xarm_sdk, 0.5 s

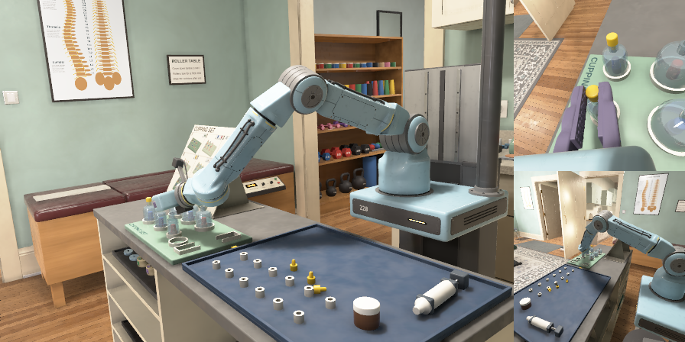R 704 -309 93, 33 -89 -31, -94 -34 -1, 14. Base. Camera 1108 762 373, -55 -81 -18, -82 57 -6
arm.set_servo_cartesian([704.5, -308.9, 92.6, -178.1, -72.0, -71.8])
arm.set_gripper_position(161)
base.move(0.0, 0.0, 0.0)

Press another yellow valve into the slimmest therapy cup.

arm.set_servo_cartesian([702.8, -310.1, 93.7, -178.8, -71.5, -71.2])
arm.set_gripper_position(281)
base.move(0.1, -0.2, 0.0)
